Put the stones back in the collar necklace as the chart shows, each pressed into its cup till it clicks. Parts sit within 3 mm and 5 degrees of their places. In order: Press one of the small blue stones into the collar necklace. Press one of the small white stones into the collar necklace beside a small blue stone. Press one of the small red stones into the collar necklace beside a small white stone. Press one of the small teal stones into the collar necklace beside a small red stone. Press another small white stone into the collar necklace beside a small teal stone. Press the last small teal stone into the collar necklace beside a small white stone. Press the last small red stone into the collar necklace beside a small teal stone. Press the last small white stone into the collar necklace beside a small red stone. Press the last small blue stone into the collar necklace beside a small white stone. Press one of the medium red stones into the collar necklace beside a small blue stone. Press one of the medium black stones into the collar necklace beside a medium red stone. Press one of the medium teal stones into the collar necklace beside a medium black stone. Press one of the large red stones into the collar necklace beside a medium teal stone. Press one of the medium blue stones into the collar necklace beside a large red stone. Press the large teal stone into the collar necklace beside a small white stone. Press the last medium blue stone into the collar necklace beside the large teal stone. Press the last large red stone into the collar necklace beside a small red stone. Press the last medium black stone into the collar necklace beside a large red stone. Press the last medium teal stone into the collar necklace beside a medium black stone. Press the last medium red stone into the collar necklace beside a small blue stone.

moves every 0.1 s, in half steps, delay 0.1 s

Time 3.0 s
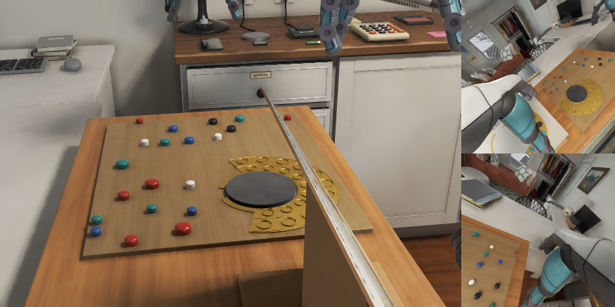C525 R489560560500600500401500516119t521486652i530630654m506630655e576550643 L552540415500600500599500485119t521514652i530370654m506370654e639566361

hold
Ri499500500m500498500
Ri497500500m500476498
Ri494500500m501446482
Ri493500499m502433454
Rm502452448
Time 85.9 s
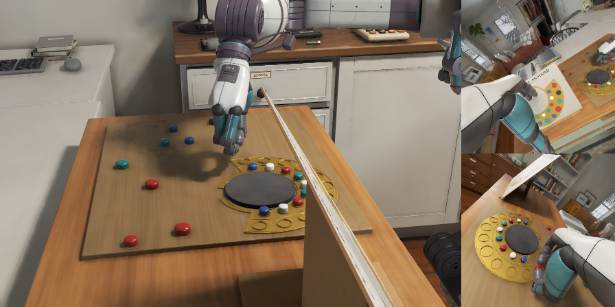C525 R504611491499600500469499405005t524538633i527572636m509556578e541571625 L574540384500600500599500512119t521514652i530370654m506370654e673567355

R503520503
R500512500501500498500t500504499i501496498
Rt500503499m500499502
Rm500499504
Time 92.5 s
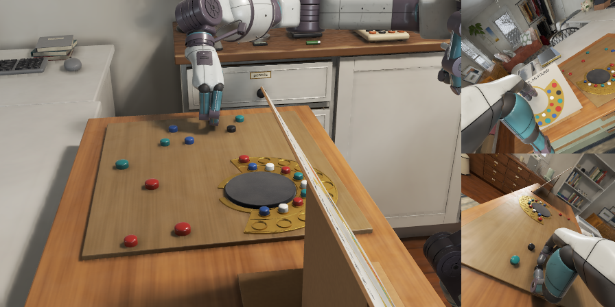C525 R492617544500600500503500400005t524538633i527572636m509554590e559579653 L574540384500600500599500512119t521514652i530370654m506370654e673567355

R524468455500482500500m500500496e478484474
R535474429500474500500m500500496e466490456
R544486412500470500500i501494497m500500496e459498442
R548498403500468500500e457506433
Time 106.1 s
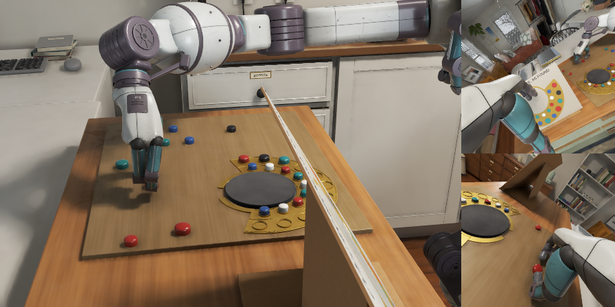C525 R466617471500600500512500401016t524532633i525584636m509555593e533575579 L574540384500600500599500512119t521514652i530370654m506370654e673567355

Ri501495500
Rt500502500i501495500
Rt500503500i500495500
Rt500503500i500495500
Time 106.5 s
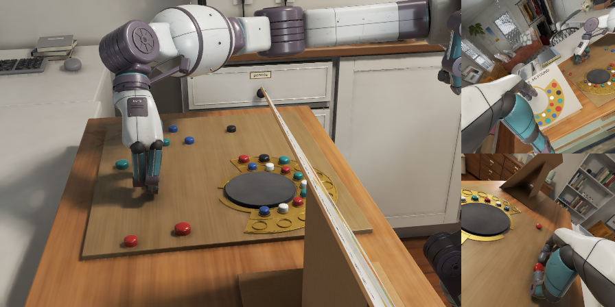C525 R466618471500600500512500401011t524535633i527578636m509555593e533575579 L574540384500600500599500512119t521514652i530370654m506370654e673567355

Rt500504500i500495500
Rt500500499i500499499
Rt500502498i501497498m500500497
R500494500m500499496
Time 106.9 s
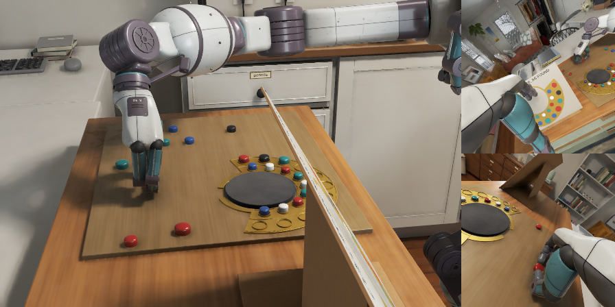C525 R466618471500600500512500401008t524536634i526575636m509555593e533575579 L574540383500600500599500512119t521514652i530370654m506370654e673567355

R504482501t500505498i501495498
R524468504m500500496
R549464509t500503499i500496499m500500496e500480548
R579472514500498500500i500497499m500500496
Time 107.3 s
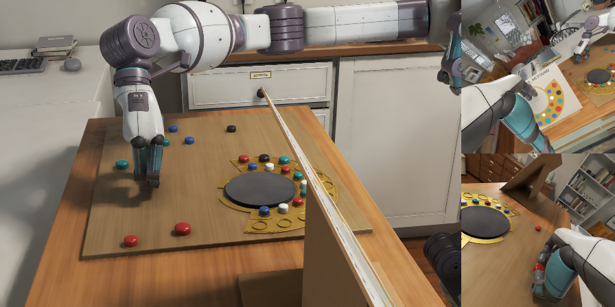C525 R467615471500600500512500401008t524536633i527575636m509554589e532574580 L574540383500600500599500512119t521514652i530370654m506370654e673567355

R598484519501496498500i500496498m500500497
R610496522501494498500t501504499i501496498m500501497e509510577
R610500520i501495498e511506575
R612502521499496498500t501505498m500501497e512502571
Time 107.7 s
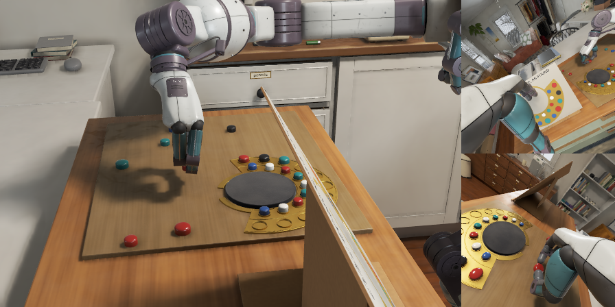C525 R485611474499600500514500401008t524536634i527575636m509554584e533573595 L574540384500600500599500512119t521514652i530370654m506370654e673567355

R612504521499496496500m500501497e513504563
R612500521499494498500i501495497m500501497e514504557
R610502520501494498500t500506498e514504551
R610500520m500500498e514502549
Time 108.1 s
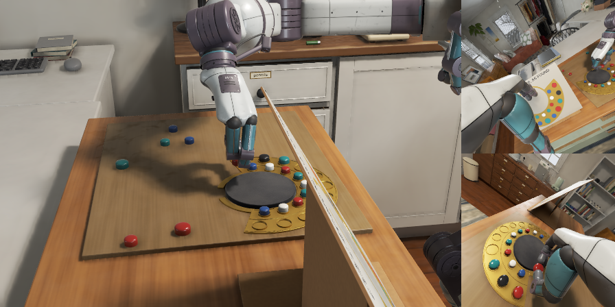C525 R507611478499600500516500401009t525536634i527574636m509556580e536573608 L574540384500600500599500512119t521514652i530370654m506370654e673567355

R608502520501496496500e512502540
R597502517e510500532
R576506516501496496500e508502525
R545514510e506506518
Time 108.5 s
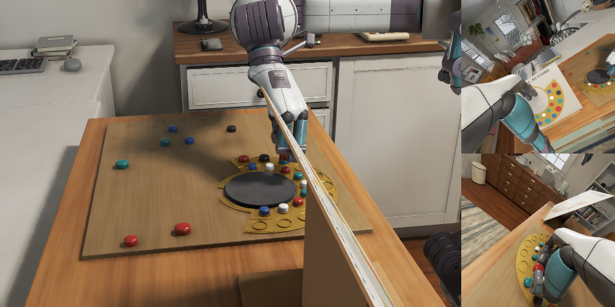C525 R529611482499600500519500402009t524536634i527574636m509556578e538573617 L574540384500600500599500512119t521514652i530370654m506370654e673567355

R518520503
R504518499
R501512498t500504498i501496498
Rt500503499i500497499m500499502
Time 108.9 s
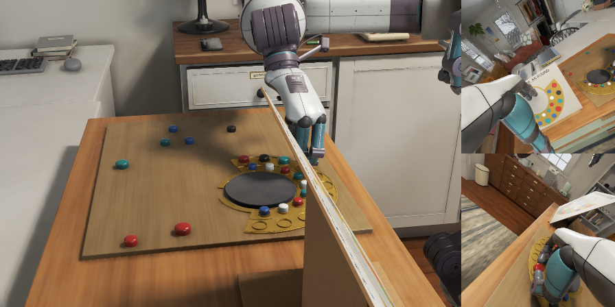C525 R535614484500600500520500402009t524536634i527574636m509556578e539574619 L574540384500600500599500512119t521514652i530370654m506370654e673567355

Rm500499504
Rm500499505
hold
hold
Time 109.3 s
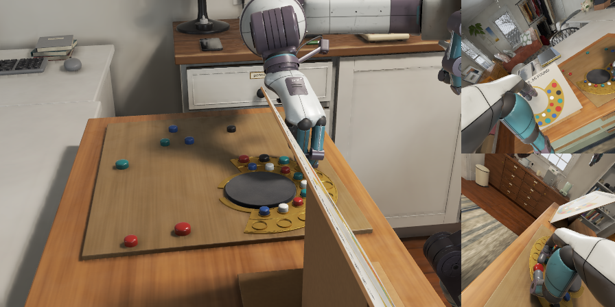C525 R535615483500600500520500402008t524536634i527575636m509555582e539575619 L574540384500600500599500512119t521514652i530370654m506370654e673567355

R498502499t500505498i501495498m500500501
R496506499t500507497i501493497m500500499
R496510499t500508497m500501497
R498512499t501509497i502492496
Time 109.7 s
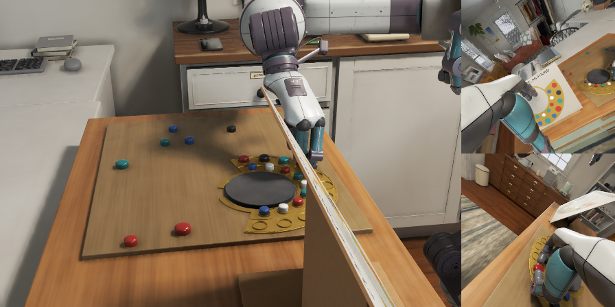C525 R534615483500600500520500402008t524536634i527574636m509555583e539575619 L574540384500600500599500512119t521514652i530370654m506370654e673567355

R500518500m500501497
R500524500
R502526501t501509497i501491496m500500498
R500526500500500500500t501511496i501489495
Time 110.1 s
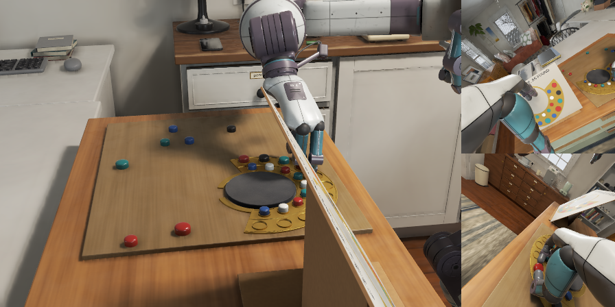C525 R534617483500600500520500402009t524536633i527575635m509556580e539577619 L575540384500600500599500512119t521514652i530370654m506370654e673566355

R500514500t501512496i501488495
R499502502t502514495i503486494
Rt502515495i503485493
R500502500t502517493i503483491
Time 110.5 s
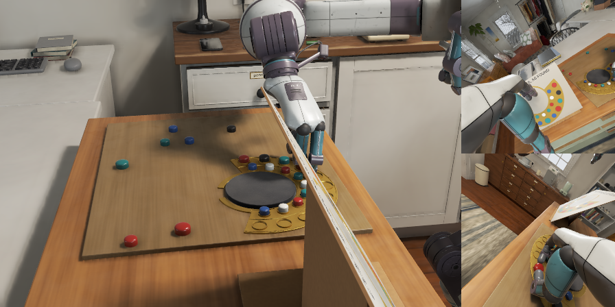C525 R534617483500600500520500402008t524537633i527575636m509556579e539577619 L574540383500600500599500512119t521514652i530370654m506370654e673567355

hold
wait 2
R499500502t501509497i502491496
R499496502t500501500i500499500
R500486500t500499500i500501500
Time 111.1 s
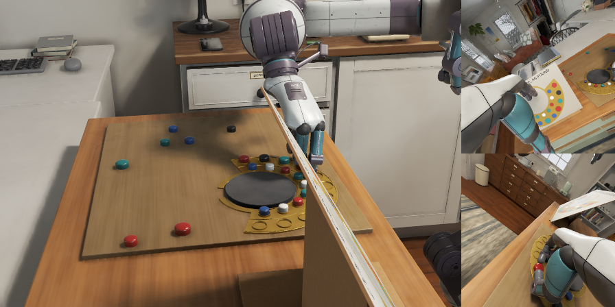C525 R534617483500600500520500402008t524537634i526575636m509556579e539577619 L574540383500600500599500512119t521514652i530370654m506370654e673567355

R495472503e499480502
R479464517500502500500t500498500i500502500e503474513
R458464535500506500500t500496500i499506500m500499506
R435476551500508500500t500493500i499509499m500498509
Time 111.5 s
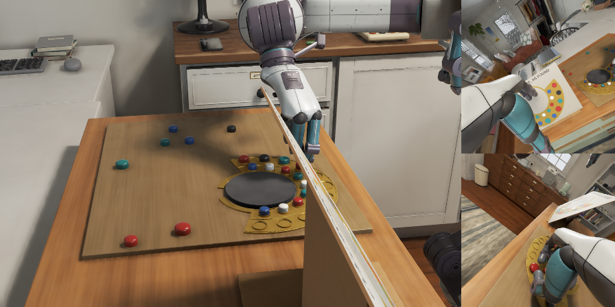C525 R532611485500600500519500402010t524536634i526577636m509556579e539574620 L574540383500600500599500512119t521514652i530370654m506370654e673566355

R417488563500510500500m500498509
R409498571500510500500t500498500m500500507e519502544
R409500573500510500500m500501505e519500540
R411500572500510500500m500501504e516500533
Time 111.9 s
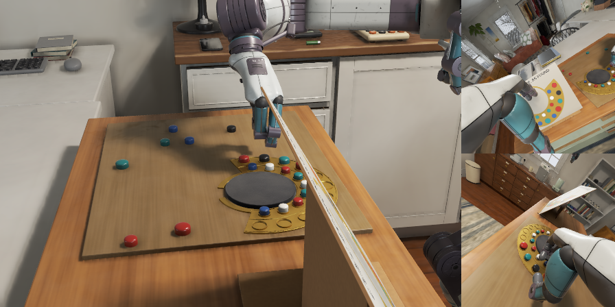C525 R515609498500600500513500401019t524530633i525585635m509554590e543573628 L574540384500600500599500512119t521514652i530370654m506370654e673567355

R411500572500510500500e515502531
R409500571502512501500e514502526
R409500571501512502500e511498521
R412500570501510502500e508496517
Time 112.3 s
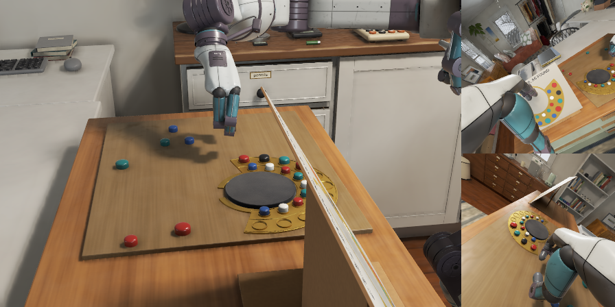C525 R497609513500600500505500400018t524531633i525585635m509554593e546574634 L574540384500600500599500512119t521514652i530370654m506370654e673567355

R411500572500510500500e505496512
R409498571500510500500
R412500570502510501500
R425506559501510502500
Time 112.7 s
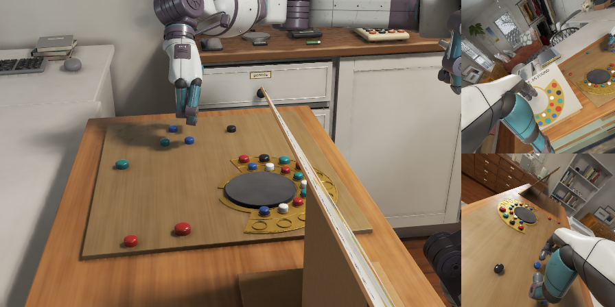C525 R479609527501600499498499400018t524531633i525585635m509554593e547574637 L574540384500600500599500512119t521514652i530370654m506370654e673567355

R440508547501508502500
R464516528
R485520511
R498520499
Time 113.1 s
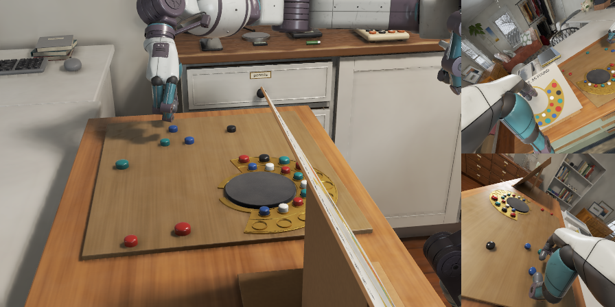C525 R469611536500600500494500400018t524531633i525585635m509554593e547575637 L574540384500600500599500512119t521514652i530370654m506370654e673567355

R501512498
Re501494502
hold
hold
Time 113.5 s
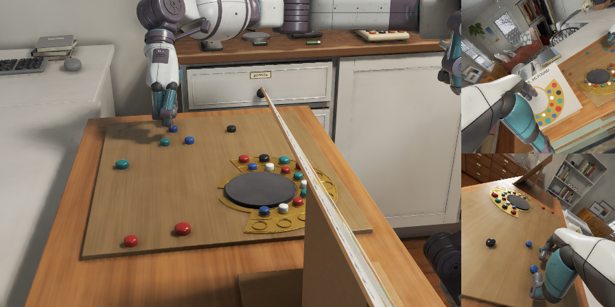C525 R469614535500600500494500400018t524531633i525585635m509554593e547576637 L574540384500600500599500512119t521514652i530370654m506370654e673567355

hold
hold
R505512497t500504500i500496500
R508524494t501505500i501495500
R507526496i501495500
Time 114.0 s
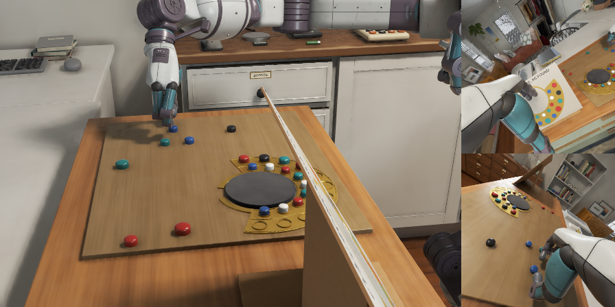C525 R469614535500600500494500400018t524531633i525584635m509554593e547575637 L574540383500600500599500512119t521514652i530370654m506370654e673567355

R502516499t500503500i501495500
R500506500i501495500
Rt499502500i500495500
Rt500502500i500495500
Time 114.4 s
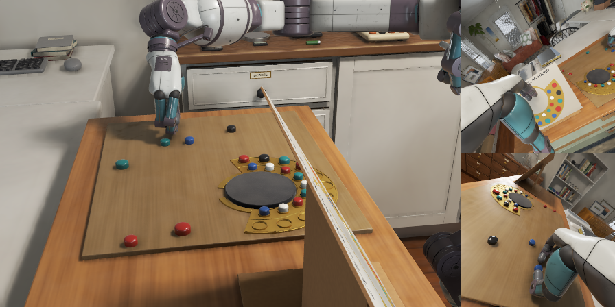C525 R470618535500600500494500400009t524536634i527577635m509554593e548578637 L574540384500600500599500512119t521514652i530370654m506370654e673567355

Rt500503500i500495500
Rt500504500i500495500
Rt500504500i501495500
Rt500501499i500498499
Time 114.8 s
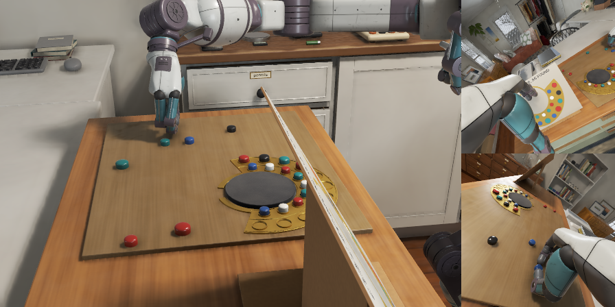C525 R470618534500600500494500400004t524538634i527572636m509554593e548577637 L574540383500600500599500512119t521514652i530370654m506370654e673567355

Rt501503497i501496497m500500497
R500494500t501505497m500499496
R502482499i501496497
R519468484500502500500t500507498i501494498m500500496
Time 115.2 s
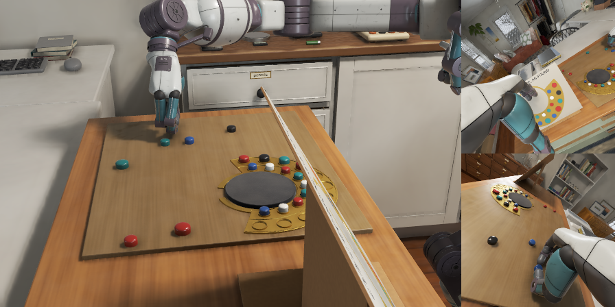C525 R470617535500600500494500400004t524538633i527572636m509554590e548577637 L574540384500600500599500512119t521514652i530370654m506370654e673567355

R540464467m500500496
R561472448500502500500m500500496e502482507
R577486435i501494497m500500496e501484504
R584498431500502500500
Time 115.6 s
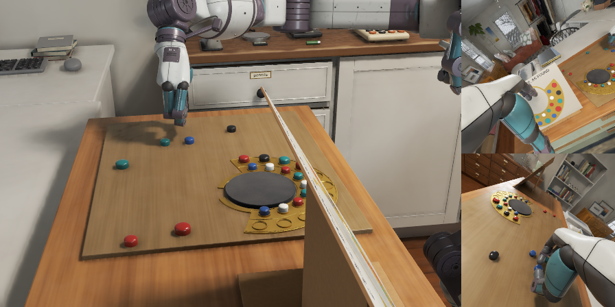C525 R477611529499600500493500400004t524539634i527572636m509554585e548575638 L574540384500600500599500512119t521514652i530370654m506370654e673566355

R585498429498504499500m500500496
R585500429
R587502429499502498500m500501497e493492488
R585502429501502498500
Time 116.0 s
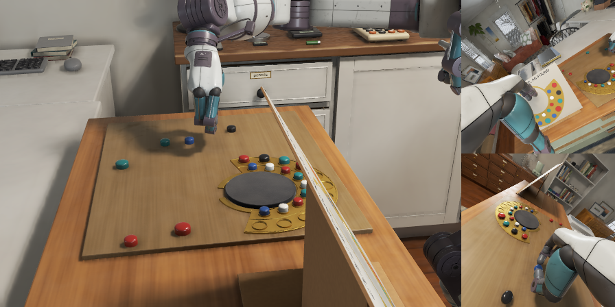C525 R494611515499600500491500400004t524539634i527572636m509554581e547573637 L574540384500600500599500512119t521514652i530370654m506370654e673566355

R585500427
R585500427498502499500
R585500429498504499500
R585500429e481488460
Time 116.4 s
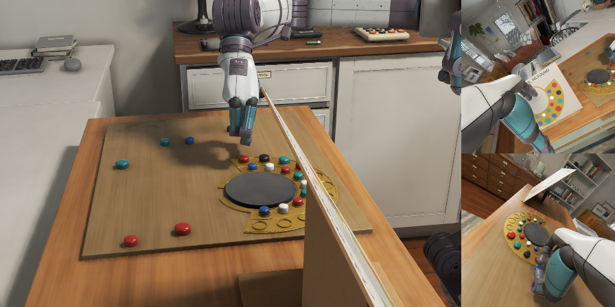C525 R511611500500600500489500401004t524539634i527572636m509555579e545572632 L574540383500600500599500512119t521514652i530370654m506370654e673566355

R585500429500502500500e480484458
R587500429500502500500e480486451
R584502431e479492447
R572500438498502499500e482492452
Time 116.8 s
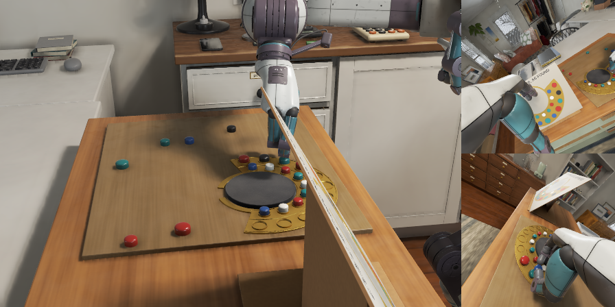C525 R528611486500600501487500401004t524539634i527572636m509555579e541569624 L574540384500600500599500512119t521514652i530370654m506370654e673566355

R558504451498502499500
R534510472
R515520489
R502518499
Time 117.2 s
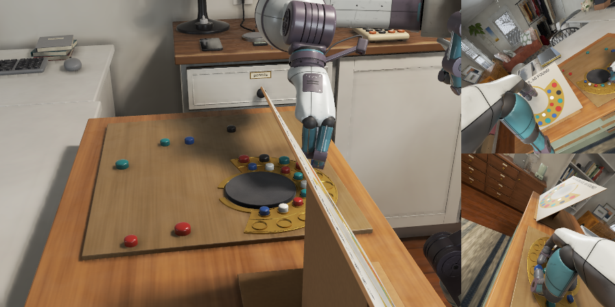C525 R540612476499600500486500401004t524539634i527572636m509555579e538568615 L574540383500600500599500512119t521514652i530370654m506370654e673566355

R500512500
hold
hold
hold
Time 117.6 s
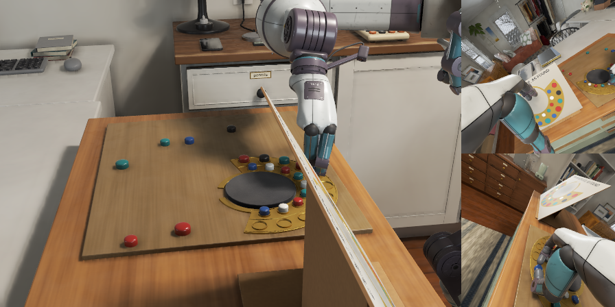C525 R540615476500600500486500401004t524539634i527572636m509555579e538570615 L574540384500600500599500512119t521514652i530370654m506370654e673567355

hold
R497500497t501507497i501492495m500501500
R495502497t502512495i503488493m500500501
R495504497t502516493i503484491
R496508499i503484491m500500499
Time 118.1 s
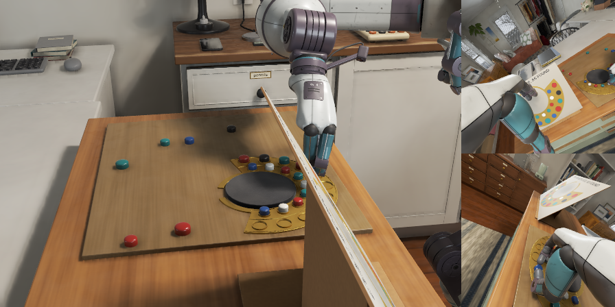C525 R540615475500600500486499401005t524539634i527572636m509556580e538570615 L574540384500600500599500512119t521514652i530370654m506370654e673567355

R498508499t502517492
R500510500
R500516500
R502524501
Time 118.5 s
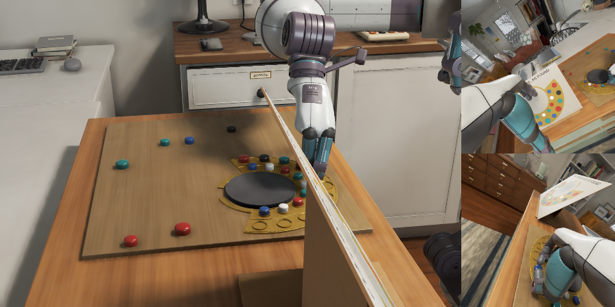C525 R539616475500600500486499401005t524539634i527572636m509555579e538571614 L574540384500600500599500512119t521514652i530370654m506370654e673567355

R500528500
R500528500
R500516500
R502504501
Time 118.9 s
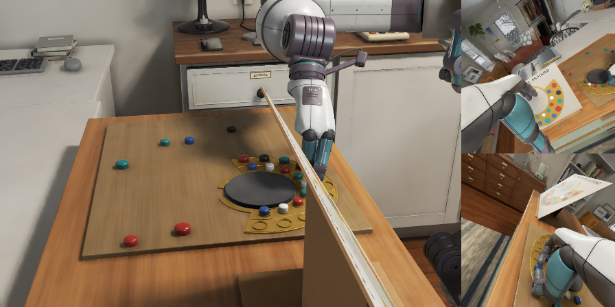C525 R539617475499600499486499401005t524538633i527572635m509555579e538572615 L575540384499600500599501512119t521514652i530370654m506370654e673567355

R502502501
Re500492500
hold
hold
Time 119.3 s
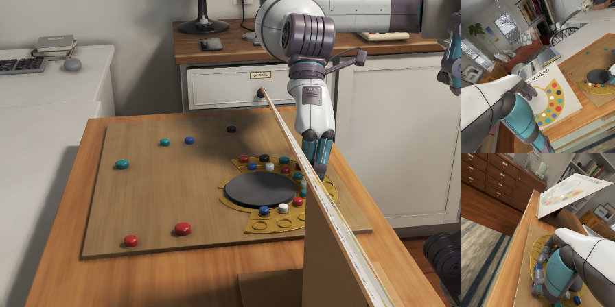C525 R539617475500600500486500401005t524538634i527572636m509555579e538571614 L574540384500600500599500512119t521514652i530370654m506370654e673567355

hold
R502502501t501509497i502491496
R502498501t500501500i500499500
R502486501t500499500i500501500
